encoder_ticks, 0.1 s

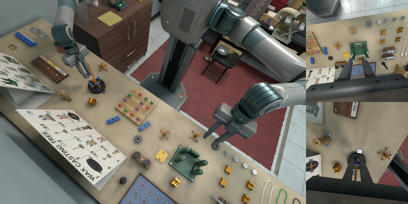R joints 76 51 -80 97 -90 81 129, 631 -277 941, -1 22 -98, -99 -10 -1, 21. L joints 98 70 -84 108 -93 89 -142, 604 453 1120, 26 0 -97, 0 100 0, 35. Torso joints 758. Base. Camera 906 287 1696, -44 -18 -88, -58 81 12
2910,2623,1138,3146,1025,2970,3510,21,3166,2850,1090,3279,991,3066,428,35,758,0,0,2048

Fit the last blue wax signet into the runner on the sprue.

2899,2622,1136,3175,1009,2953,3602,0,3166,2849,1089,3278,991,3066,428,35,758,0,0,2048
